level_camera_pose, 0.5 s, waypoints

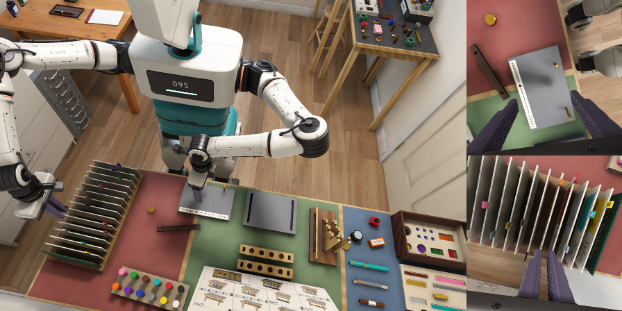R -515 894 313, 0 100 1, -7 1 -100, 11. L -57 910 425, 0 100 -1, 29 1 96, 93. Base. Camera 1032, 5 85 53, 100 -5 0
R371724328500600501493501400011 L486727356500600499529501596093 B500500500

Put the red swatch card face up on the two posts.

R372727323500600500480500402011 L488730358500600500517500599093
